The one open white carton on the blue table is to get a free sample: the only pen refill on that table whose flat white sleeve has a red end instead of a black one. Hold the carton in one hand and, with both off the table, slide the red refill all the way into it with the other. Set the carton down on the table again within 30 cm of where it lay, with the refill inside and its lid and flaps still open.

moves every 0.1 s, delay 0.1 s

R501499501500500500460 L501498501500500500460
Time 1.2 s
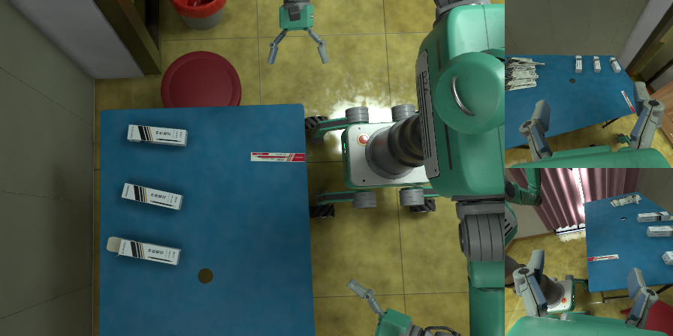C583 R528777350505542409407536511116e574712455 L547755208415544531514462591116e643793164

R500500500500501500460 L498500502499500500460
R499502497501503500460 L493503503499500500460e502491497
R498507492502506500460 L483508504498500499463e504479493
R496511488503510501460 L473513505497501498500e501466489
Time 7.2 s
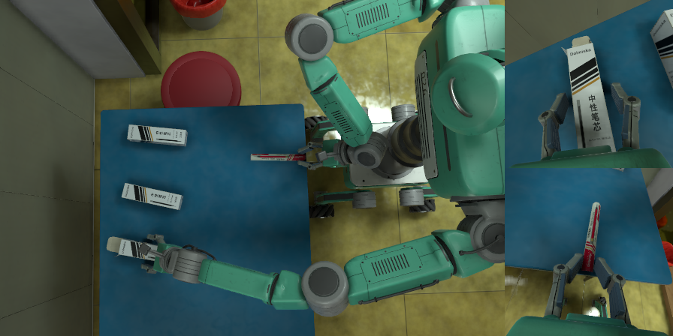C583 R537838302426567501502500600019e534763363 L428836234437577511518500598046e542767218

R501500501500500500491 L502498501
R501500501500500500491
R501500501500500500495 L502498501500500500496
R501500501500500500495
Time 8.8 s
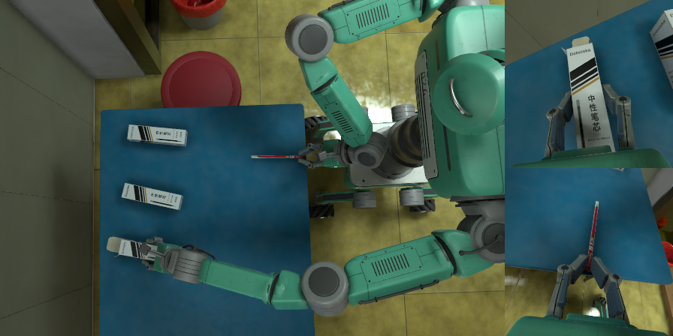C583 R537838302426567501502500600007e534763362 L428836234437577512518500598041e542767218

R500490501 L503489501
R500481501 L504480501
R499475502500498500500e497481506 L504474502500502500500
R496473504501495499500 L508473504500505501500
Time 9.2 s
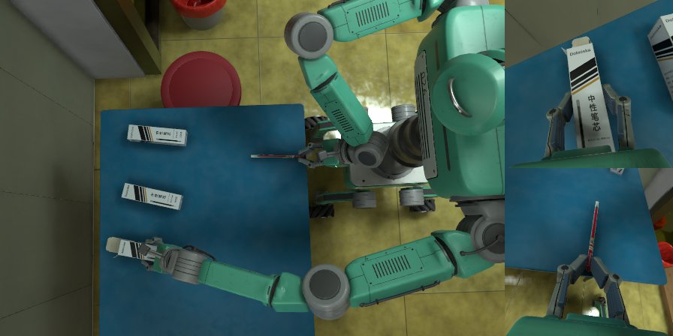C583 R537833302426567501501500600007e533758364 L428831234437577512518500598041e543761215

R491473505501493499500 L512477506501507501500
R487477508502489498500 L517484508502511501500
R484481510502485498500 L521489509503514501500
R482483510502483498500 L523492509503515502500
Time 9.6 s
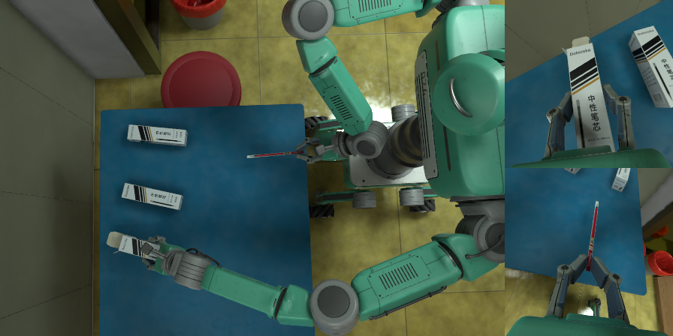C583 R532822304428569492487498599007e531747376 L433823236438575521531499595041e547756205

R481484511503483497500 L524494510502516502500
R481484511503483497500 L524495511503516502500
R481484511502483497500 L524495510503516502500
R481484511502483497500 L524495510503517502500
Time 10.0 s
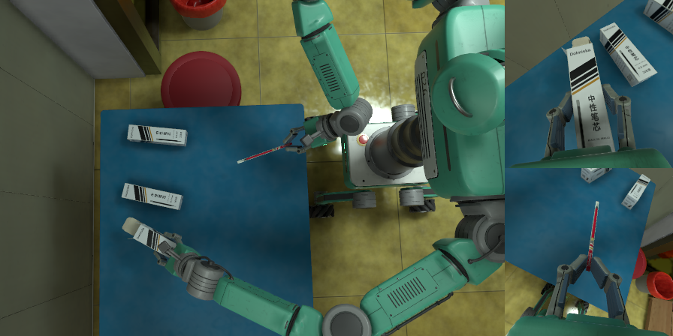C583 R523816309435572477462495592007e532738394 L443821240443572539553497585041e554759194

R481484511503483497500 L524494510503517502500
R481484511503483498500 L524495510503516502500
R482485512502483498500 L524495510502516502500
R482485512502482497500 L524495510502516502500
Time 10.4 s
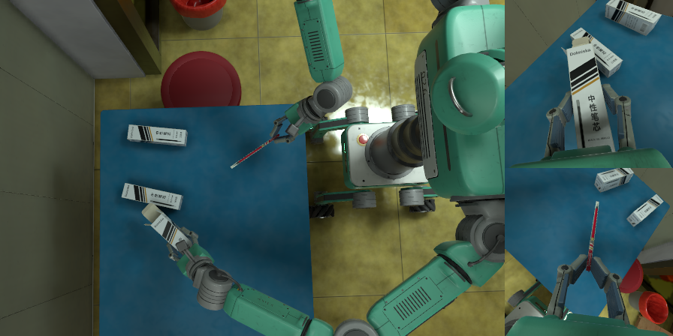C583 R515810313446576465439493579007e536730410 L453819244452569555572496569041e559764188

R481484511503482497500 L524494510503517502500
R481484511503483497500 L524495509503516501500
R482484511503483497500 L523495509503516502500
R482484511502483497500 L523495510502516502500
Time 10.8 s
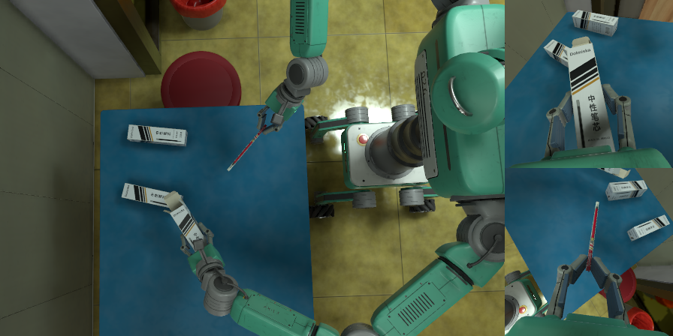C583 R506803318460580455420494560007e542721418 L463818248465565567587496549041e563768185

R481483511502483497500 L524494510502516502500
R481484512503482498500 L524494510503516501500
R482484511503482498500 L524495509503517501500
R483486511503482497500 L524496509502517502500
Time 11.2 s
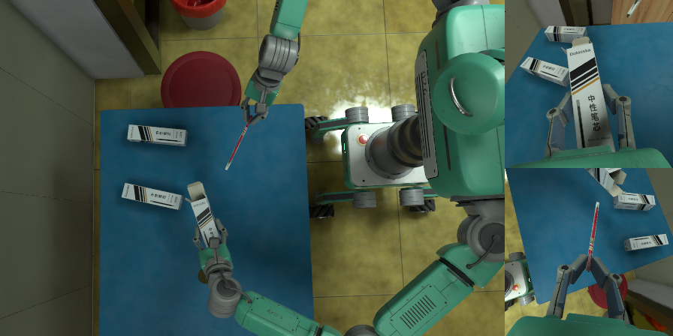C583 R497796322476583450407495537007e543723424 L474816252481561577596497526041e564770183

R483485511502482497500 L523495510502516502500
R485486511502484497500 L521495509502514501500
R488488509502487498500 L518495507502512501500
R492491506501490499500 L514496505502509501500
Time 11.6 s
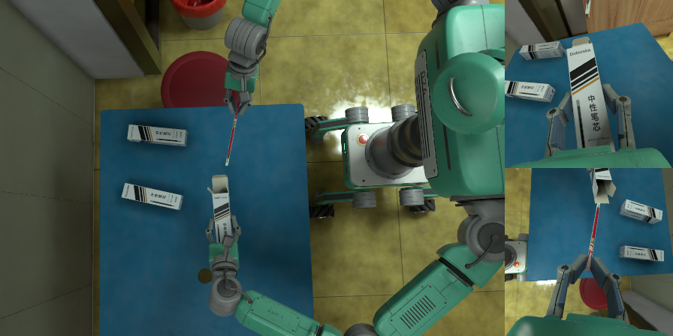C583 R489791327492586449401499513007e540732425 L483815256497559581600499504041e564772184

R496494504501494500500 L509497503501506501500
R499497503500497500500 L505498502
R500498501 L502498502
hold
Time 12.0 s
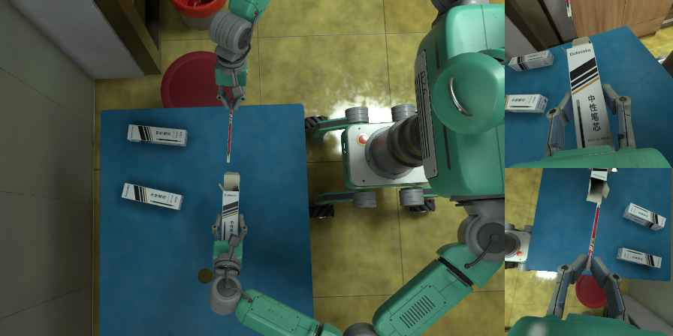C583 R487789328498586449400500505007e539733424 L486814256503557582600500496041e564772184

hold
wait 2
L500498501
hold
hold
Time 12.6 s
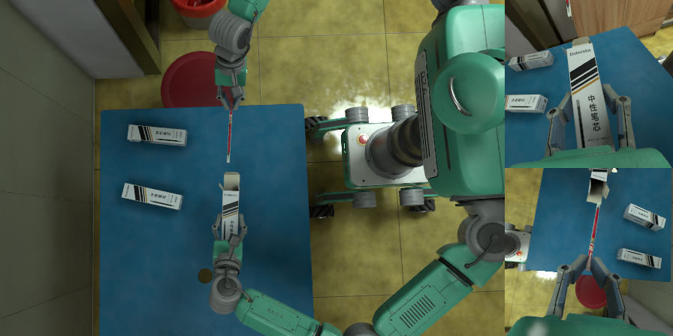C583 R487789328497586449400500505007e539733424 L485814257503557582600500496041e564772184

hold
R501500497
R501503491500499500500
R501507483499498500500
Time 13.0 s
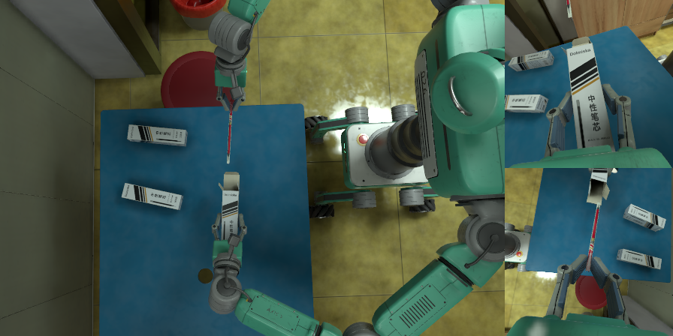C583 R487790326498586449400500504007e538734422 L485814257503557582600500496041e564772184

R501510477
R501511475499499500500
R501511474
R500512473 L501498501
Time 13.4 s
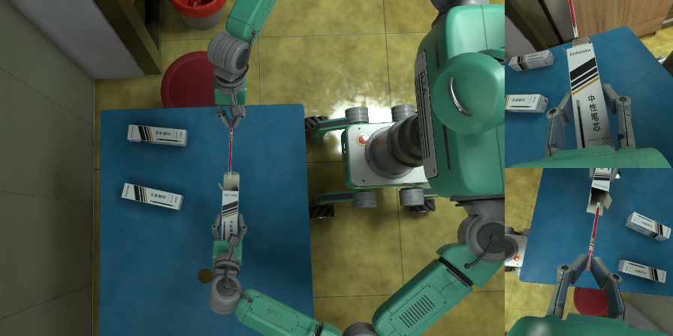C583 R487795315499585448400500502007e535737413 L485814256503558582600500497041e564772184

R500512471
R500511468499500501500
R500510467
R500509466498500500500
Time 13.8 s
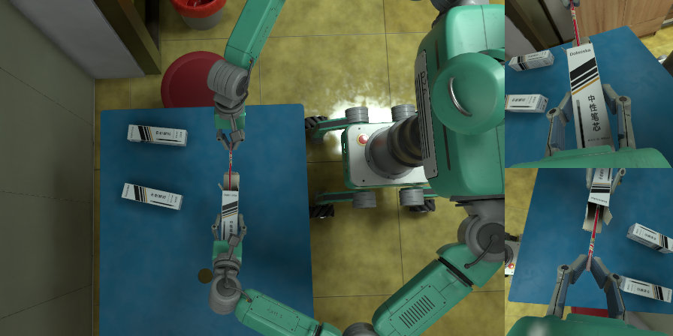C583 R486801301499585448400500502007e532740400 L485814256503557582600500496041e564772184

R500509467
R499509471498500501500
R500508475497500501500e498511474
R501507482496500501500
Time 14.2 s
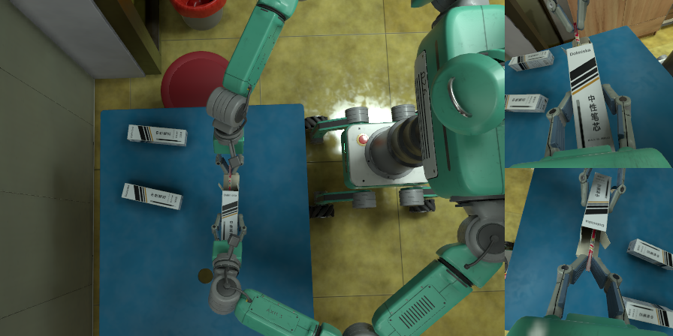C583 R486805287499584445400500501007e530745388 L485814256503557582600500497041e564772184

R501507488496500501500
R500505494496500500500
R501502497497500500529
hold
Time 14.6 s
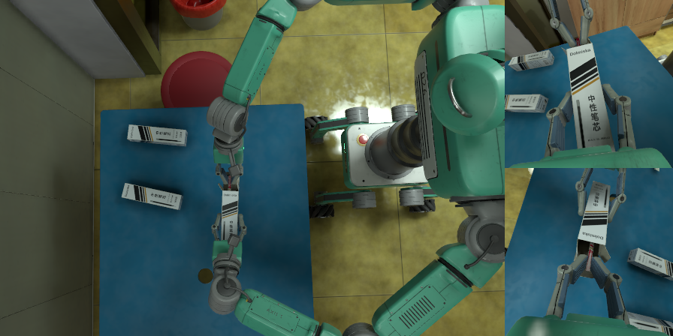C583 R485808283499581441400500501007e530748386 L485814256503557582600500497041e564772184

hold
R501498501
hold
hold
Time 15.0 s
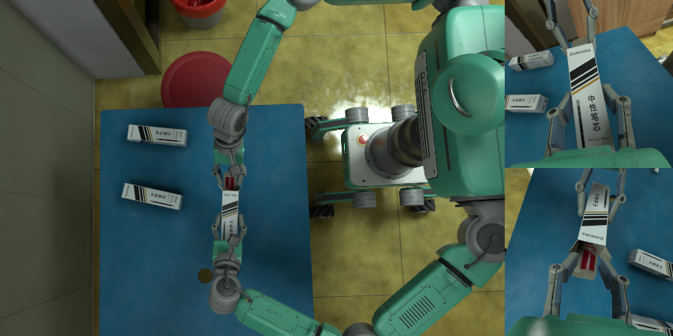C583 R485808283499580441400500501036e530748386 L485814257503557582600500496041e564772184

hold
hold
hold
hold
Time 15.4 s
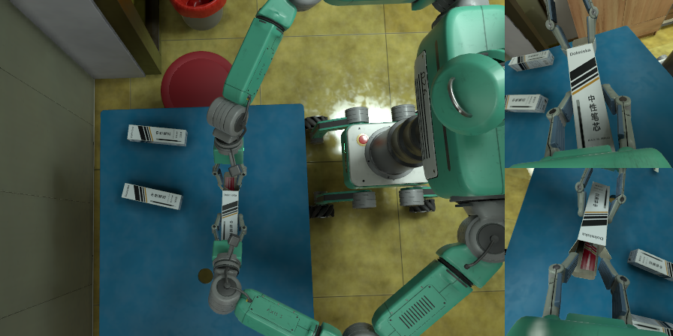C583 R485808283499580441400500501036e530748386 L485814257503557582600500496041e564772184

R502498501
hold
hold
hold
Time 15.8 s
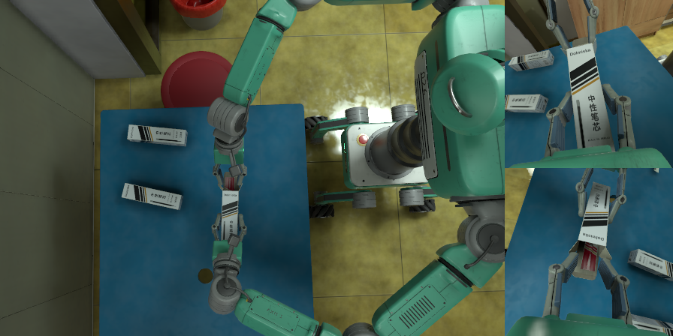C583 R486808282499580441400500501036e530748386 L485814257503557582600500496041e564772184

hold
R502495504497501500500
R503491507494501500500
R505490510493501501500
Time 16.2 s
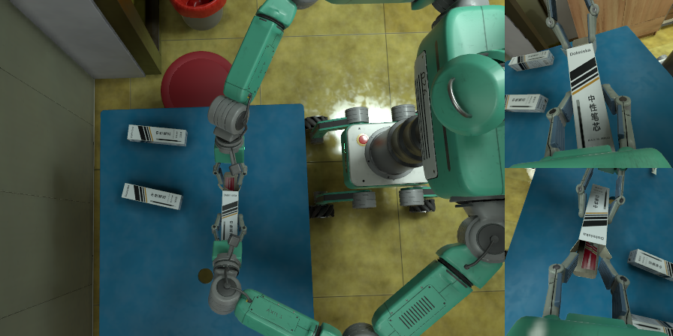C583 R486807284498578437400500502036e530748390 L485814256503557582600500496041e564772184

R509492509493501501500
R511496506493500500500
R512500504493500500500
R509504503
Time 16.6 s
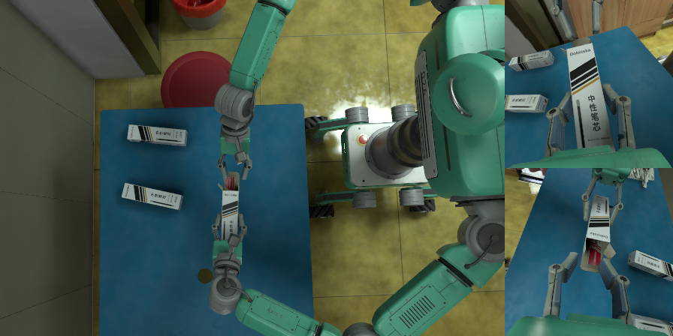C583 R490806286497571430400499503036e530750399 L485814257503557582600500497041e564772184

R505506502
R503505501
R502504500
R501502496
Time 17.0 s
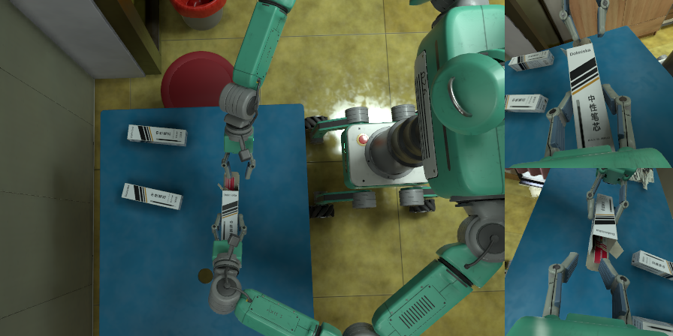C583 R491808286497570429400499503036e530751399 L485814256503557582600500496041e564772184

R501501491
R501501488
R500501488
R500501489
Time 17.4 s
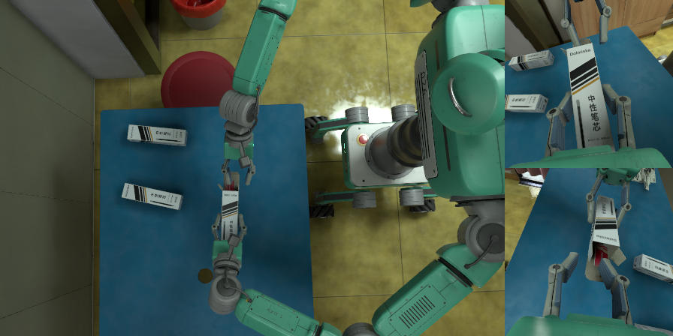C583 R491810281497570429400500503036e530753394 L485814256503557582600500497041e564772184

R501501489
R501501491
R501500494
R501499498
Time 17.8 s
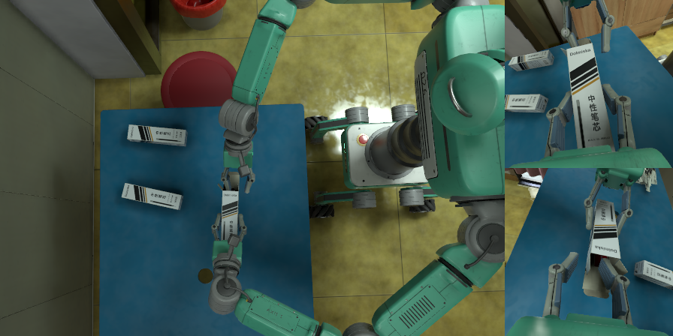C583 R491811277497570429400500503036e529754390 L485814256503558582600500497041e564772184

R501498501
R501496506
R502493512
R502489517
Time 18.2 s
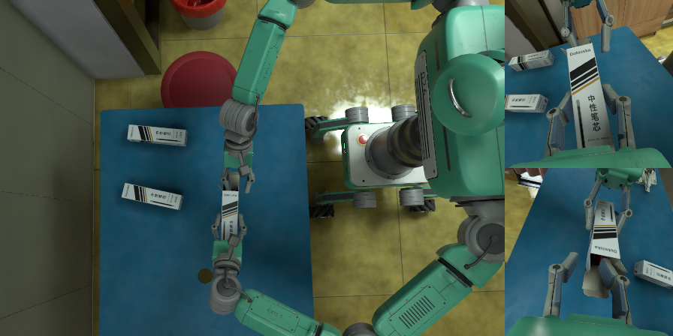C583 R491810279497570429400499503036e530753392 L485814256503557582600500496041e564772184

R502486520
R502486520
R502488517
R502493510
